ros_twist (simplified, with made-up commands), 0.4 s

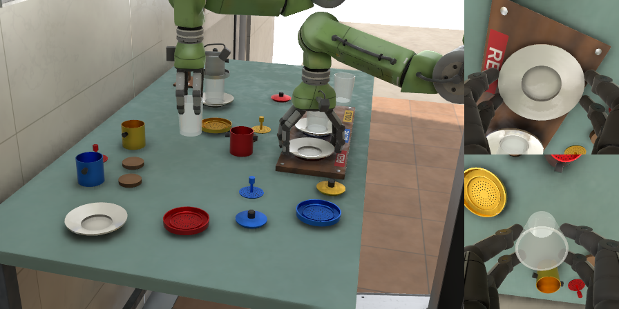R 611 -59 104, 0 0 -100, 0 100 0, 43, tips 19 -29 146, 18 30 146, -18 29 146, -18 -29 146. L 335 9 39, 0 0 -100, 99 12 0, 102, tips 19 59 147, 18 -59 147, -18 -59 147, -18 60 147. Base. Camera 502 1207 557, 1 -91 -42, -100 -2 2

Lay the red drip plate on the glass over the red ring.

right_twist: {linear: {x: -0.172, y: 0.013, z: 0.090}, angular: {x: 0.00, y: 0.00, z: 0.00}}
right_gripper: {position: 0.028}
right_thumb: {thumb_x: 0.000, thumb_y: 0.000, thumb_z: 0.000}
right_index: {index_x: 0.000, index_y: 0.000, index_z: 0.000}
right_middle: {middle_x: 0.000, middle_y: 0.000, middle_z: 0.000}
right_ring: {ring_x: 0.000, ring_y: 0.000, ring_z: 0.000}
left_twist: {linear: {x: 0.052, y: 0.084, z: 0.056}, angular: {x: 0.00, y: 0.00, z: 0.00}}
left_gripper: {position: 0.097}
left_thumb: {thumb_x: -0.002, thumb_y: -0.014, thumb_z: 0.000}
left_index: {index_x: 0.000, index_y: 0.009, index_z: -0.002}
left_middle: {middle_x: 0.000, middle_y: 0.009, middle_z: -0.002}
left_ring: {ring_x: 0.000, ring_y: -0.010, ring_z: -0.003}
cmd_vel: {linear: {x: 0.000, y: 0.000}, angular: {z: 0.000}}
